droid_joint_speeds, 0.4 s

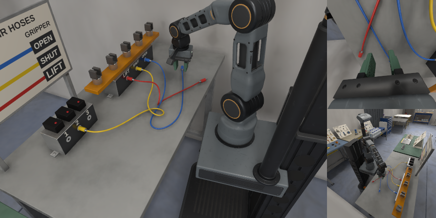R joints 36 0 122 -4 56 58, 337 -214 952, 0 -8 -100, 100 -2 0, 35. Torso joints 410. Base. Camera 122 696 1551, 24 -70 -68, -96 -29 -4

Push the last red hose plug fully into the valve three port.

[0.24, -0.13, 0.13, -0.04, 0.02, 0.46, 0.62, 0.000, 0.000, 0.000, 0.000]
